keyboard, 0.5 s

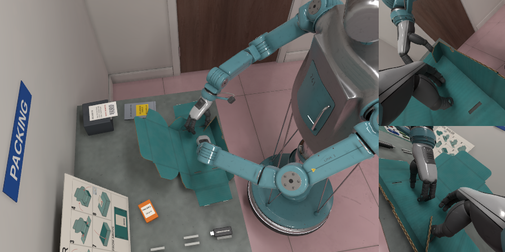R 20 1162 757, 4 99 -15, -83 -5 -56, 51, tips 14 14 124, 22 80 125, 4 80 125. L 33 1194 649, -6 100 0, 18 1 -98, 42, tips 15 -18 124, 21 -75 125, 4 -75 125. Base. Camera 1211, -2 84 55, 100 2 0

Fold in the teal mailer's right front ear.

R> d6 f3 s3 i2 e5 l2 x1 thumb 1 0 1 L> z2 thumb -1 0 1
